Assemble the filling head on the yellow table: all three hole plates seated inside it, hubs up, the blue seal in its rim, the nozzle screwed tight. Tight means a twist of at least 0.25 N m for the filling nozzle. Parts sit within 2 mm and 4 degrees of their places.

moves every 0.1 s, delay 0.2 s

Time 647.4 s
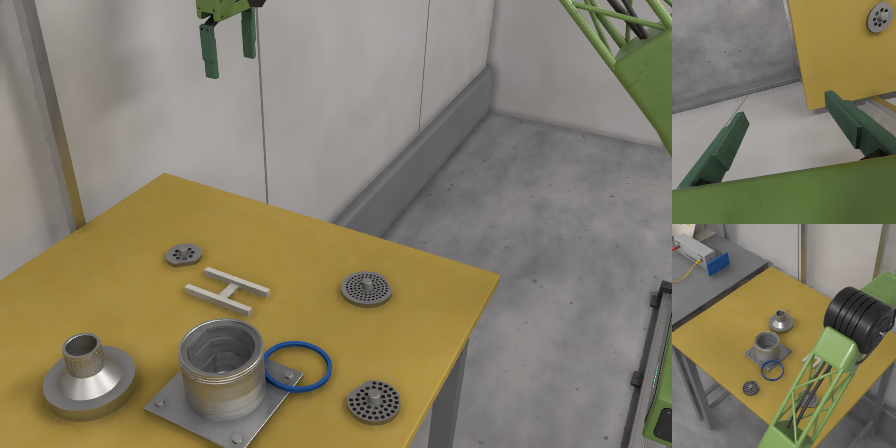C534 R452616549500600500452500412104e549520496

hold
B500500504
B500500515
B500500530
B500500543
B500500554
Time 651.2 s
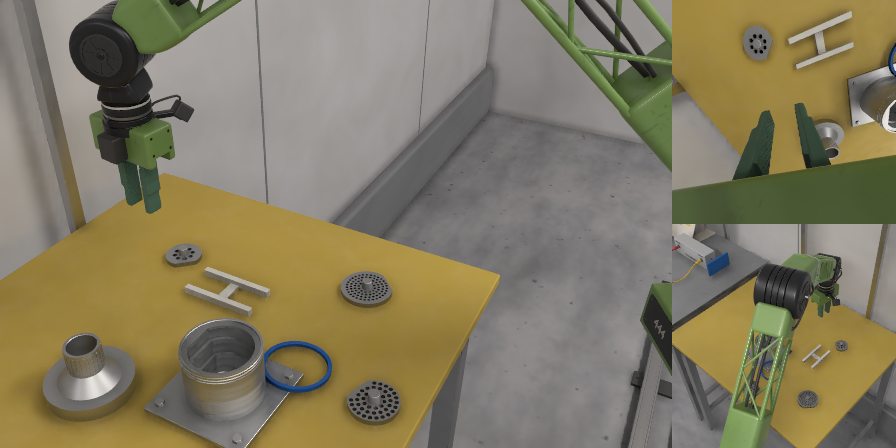C534 R430639462500600500584500447028e531521446

R505517519500483500500
R505517519500483500500
R505518518500482500500
R505518517500482500500
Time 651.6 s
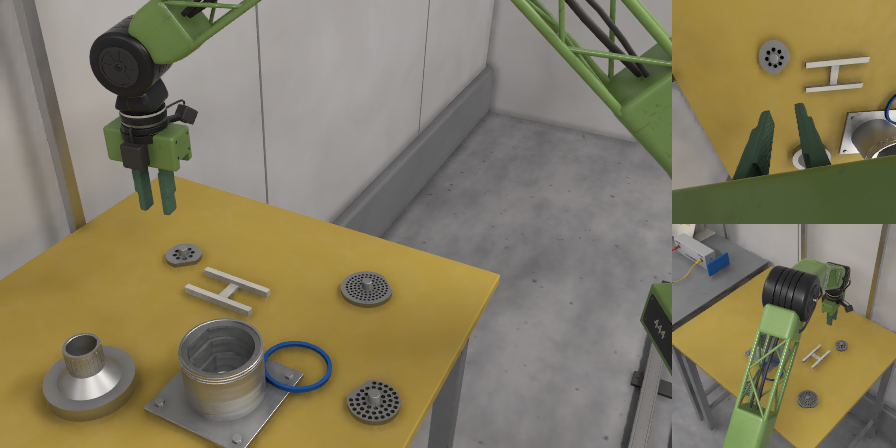C534 R432645470500600500595500468028e530523452

R504519517500483500500
R504520515500483500500
R503522512500483500500
R503523510500483500500
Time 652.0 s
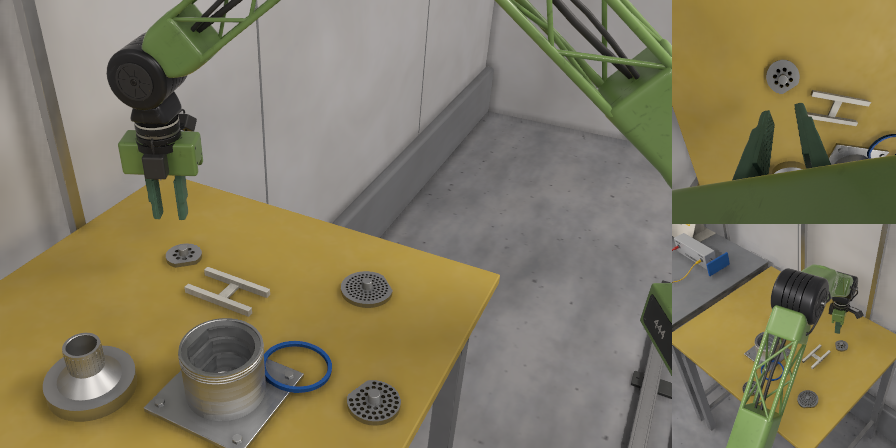C534 R434654478500600500600500498028e528526457

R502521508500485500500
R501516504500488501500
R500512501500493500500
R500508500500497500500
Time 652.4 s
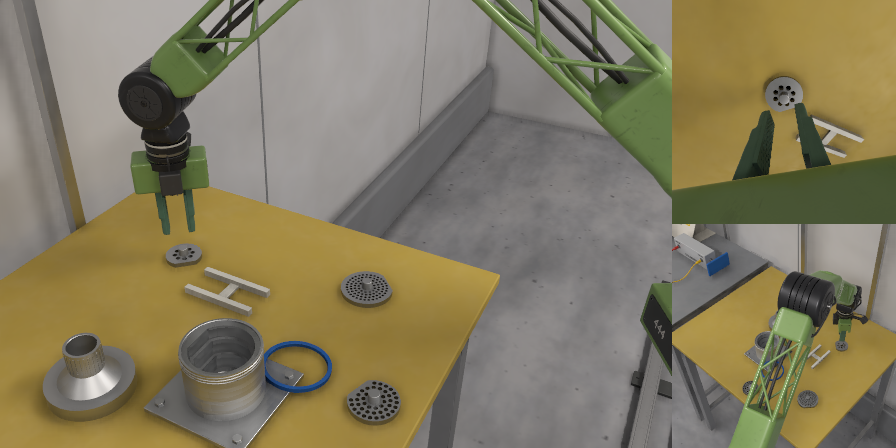C534 R435664482500600500598500522028e525531461

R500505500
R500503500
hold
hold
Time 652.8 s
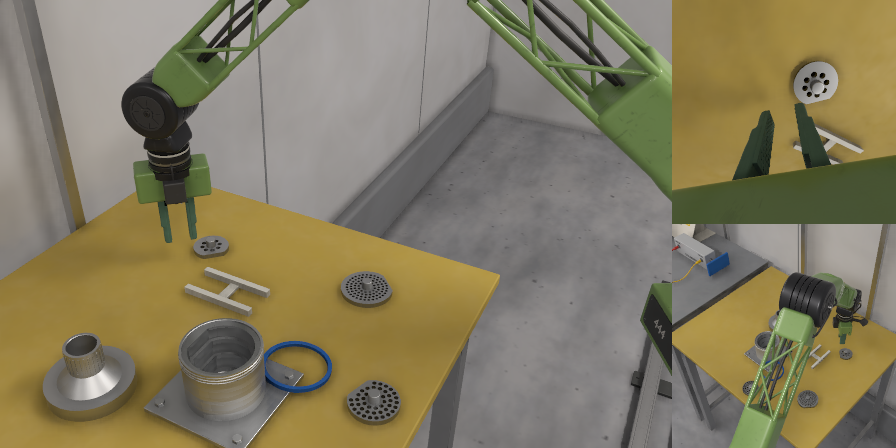C534 R435667482500600499596500527028e524532461

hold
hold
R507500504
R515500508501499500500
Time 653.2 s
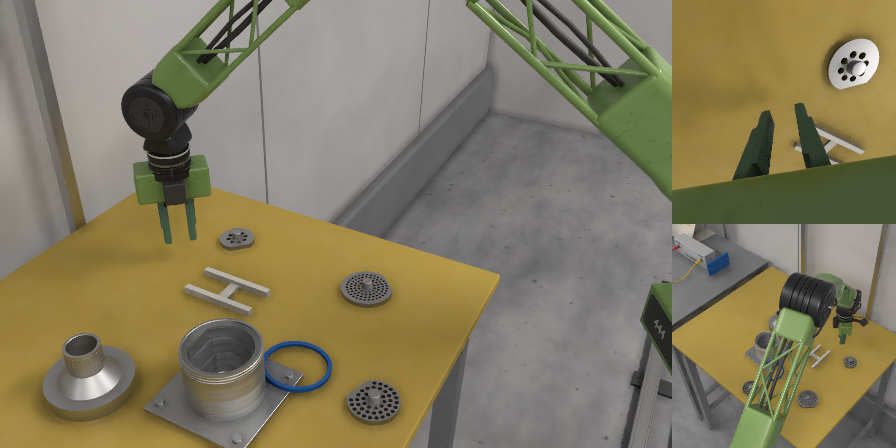C534 R435667482500600499596500527028e524533461

R524500515
R532501519500499500500
R533500520
R529499517500499500500
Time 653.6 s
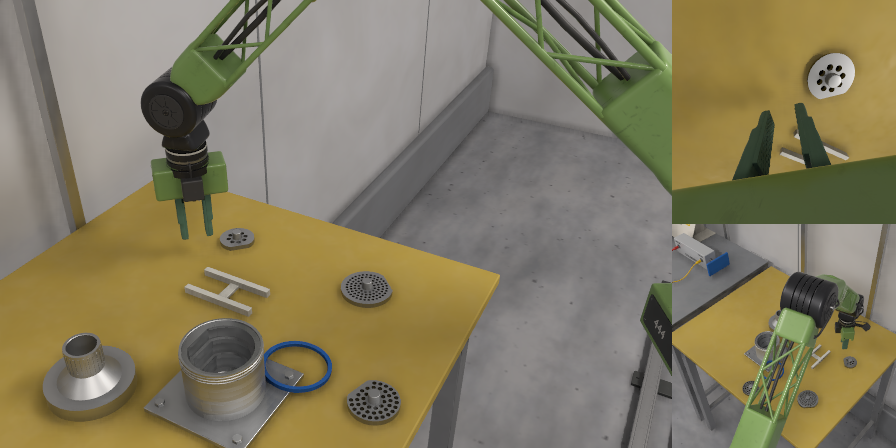C534 R443668487500600500596500528028e527530463

R521501512
R514500508500499499500
R507500504
R504501503
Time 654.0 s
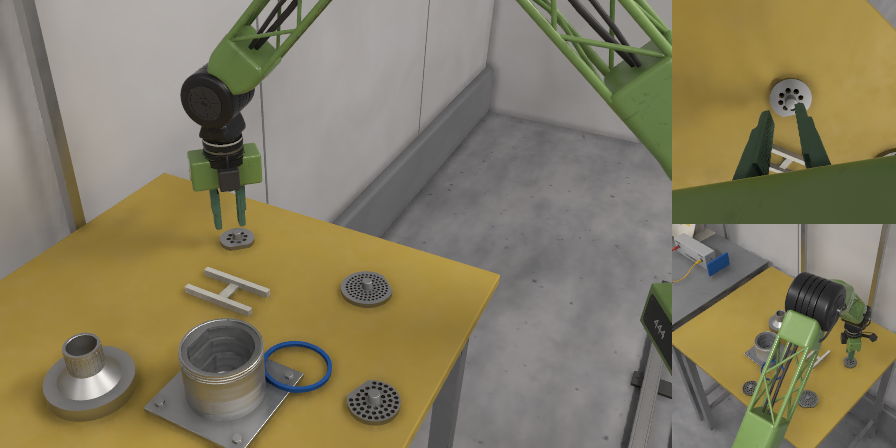C534 R455668494499600500596501529028e534524468

hold
hold
R500500500
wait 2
R500505500
R500510501
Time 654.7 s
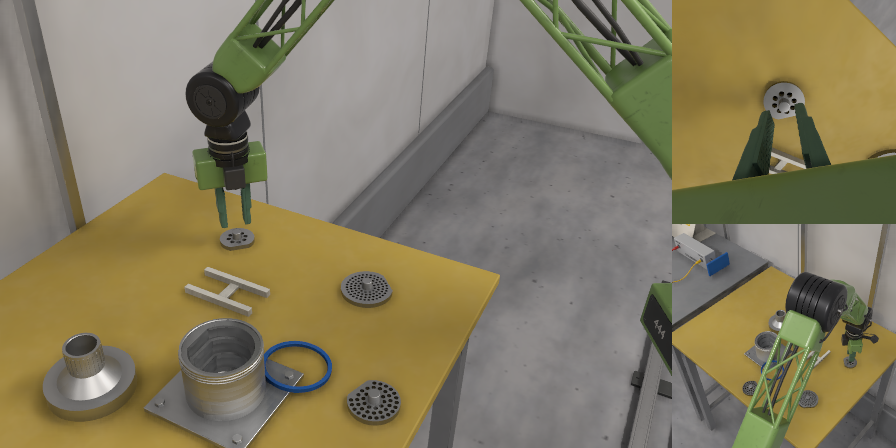C534 R456668495500600500596500530028e534523469

R500513501
R500512500
R500509500
R500507500
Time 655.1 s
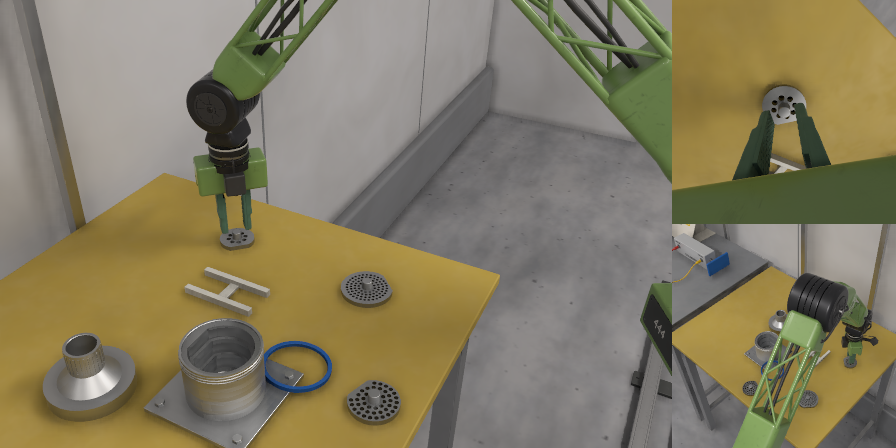C534 R456671495500600500596500529028e533525470

R500505500
R500503500
hold
R500500500
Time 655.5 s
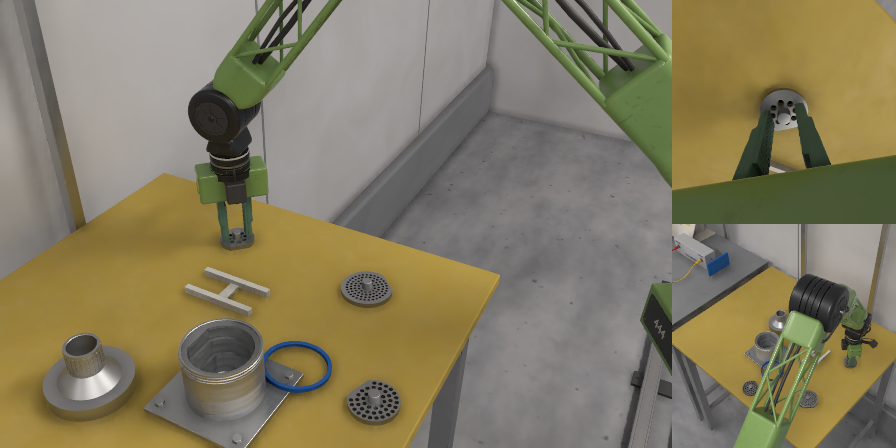C534 R456675495500600500596500529028e531527470

hold
hold
R500500500500500500472
hold
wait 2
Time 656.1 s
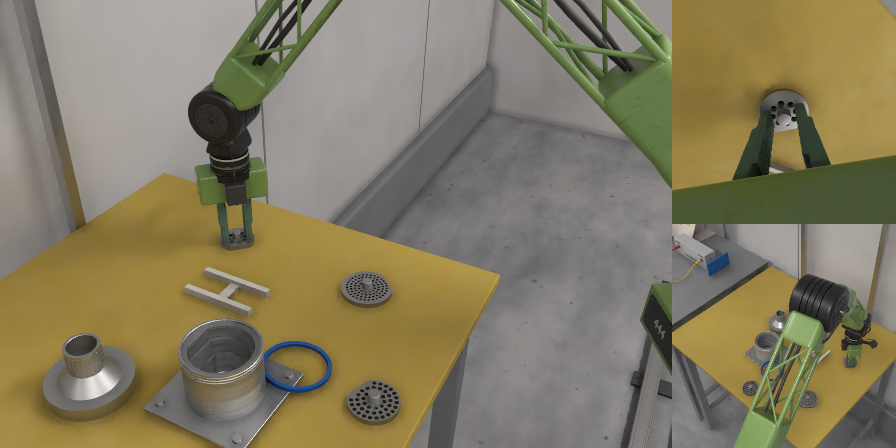C534 R456675495500600500596500529026e531527470

hold
hold
R500498500
R500493500500502500500
